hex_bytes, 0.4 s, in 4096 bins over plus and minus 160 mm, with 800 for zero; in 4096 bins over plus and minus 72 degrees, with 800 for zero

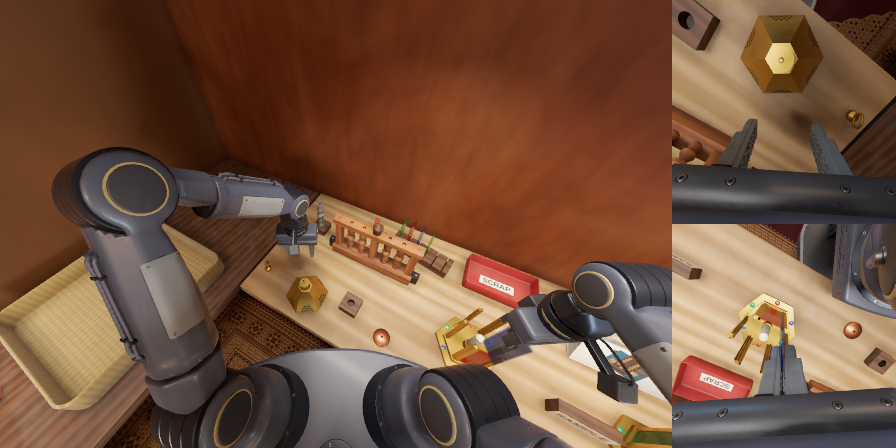R 339 480 112, 0 100 0, -100 0 -6, 2. L -109 608 394, 0 100 0, -100 0 0, 55. Base. Head 0 50. Camera 770, 0 77 64, 100 0 0

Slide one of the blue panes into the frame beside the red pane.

77C808828800800800FFF8008008008008008007EE800800800800800
